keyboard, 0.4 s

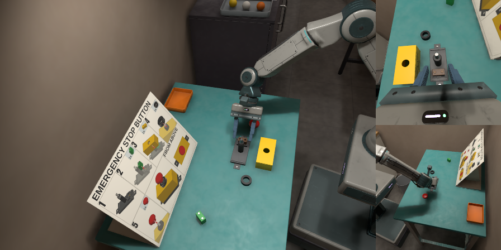R 117 832 617, -20 77 -61, -95 0 31, 50. Base. Camera 893, -9 77 64, 99 11 0

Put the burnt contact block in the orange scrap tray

> f10
